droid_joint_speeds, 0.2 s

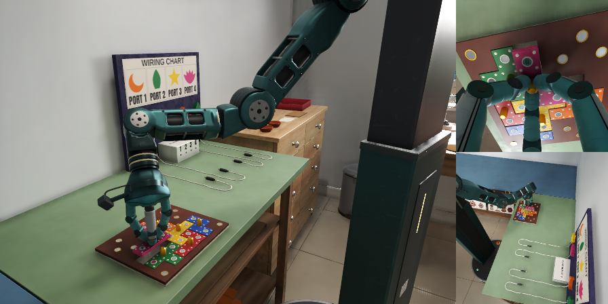R joints -66 34 58 40 -92 92, 209 471 49, 0 0 -100, 91 -41 0, 6, tips 0 -11 151, 10 6 152, -10 6 152. Torso joints 733. Base. Camera -333 734 444, 70 -64 -33, -67 -74 0

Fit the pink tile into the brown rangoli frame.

[0.00, 0.04, -0.17, 0.00, 0.08, -0.10, 0.79, 0.000, 0.000, 0.000, 0.000, 0.000, 0.000, 0.000, 0.000, 0.000, 0.000, 0.000, 0.000, 0.00]
